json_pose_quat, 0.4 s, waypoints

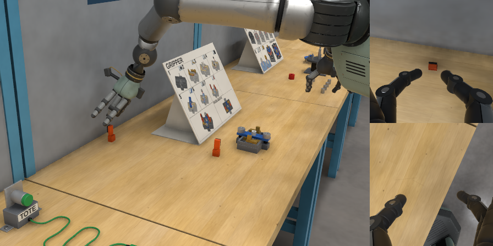R 501 -248 144, 34 -18 -92, -45 -89 0, 82, tips 0 -51 145, 23 101 131, 0 49 147, -23 103 129. L 659 520 100, 28 35 -90, 65 -75 -9, 29, tips 0 24 145, 23 -102 129, 0 -23 147, -23 -103 129. Base. Camera -632 969 619, 81 -45 -37, -47 -88 4
{"right": {"position": [0.501, -0.248, 0.144], "rotation": [0.046, 0.954, -0.228, 0.190], "gripper": 0.082, "thumb": [0.000, -0.051, 0.145], "index": [0.023, 0.101, 0.131], "middle": [0.000, 0.049, 0.147], "ring": [-0.023, 0.103, 0.129]}, "left": {"position": [0.659, 0.520, 0.100], "rotation": [0.118, -0.915, -0.332, -0.196], "gripper": 0.029, "thumb": [0.000, 0.024, 0.145], "index": [0.023, -0.102, 0.129], "middle": [0.000, -0.023, 0.147], "ring": [-0.023, -0.103, 0.129]}, "base": [0.000, 0.000, 0.000]}

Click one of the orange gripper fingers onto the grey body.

{"right": {"position": [0.502, -0.248, 0.144], "gripper": 0.083, "index": [0.023, 0.103, 0.129]}, "left": {"position": [0.668, 0.528, 0.053], "rotation": [0.119, -0.914, -0.336, -0.195], "gripper": 0.030}}
